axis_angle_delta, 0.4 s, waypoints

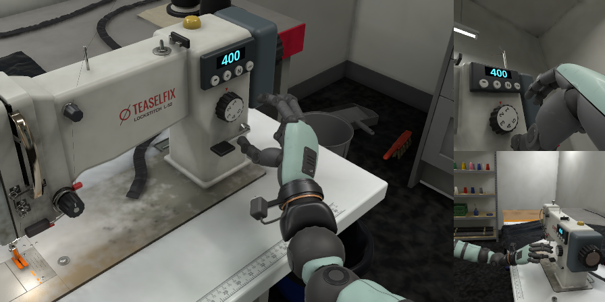R 609 -165 910, 98 -13 -11, 0 -64 77, 57, tips 15 11 124, 24 83 125, 5 83 125, -11 40 66, -27 38 60. Base. Camera 137 343 1361, 58 -55 -59, -68 -73 1

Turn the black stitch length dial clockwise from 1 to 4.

position: 3.5 0.7 0.5; rotation: 0.17 0.98 -0.13 0.1; gripper: 5.6; thumb: 0.0 0.1 0.0; index: 0.0 -0.1 0.0; middle: 0.0 -0.1 0.0; ring: 0.0 0.0 0.0; little: 0.0 0.0 -0.1
base: 0.0 0.0 0.0
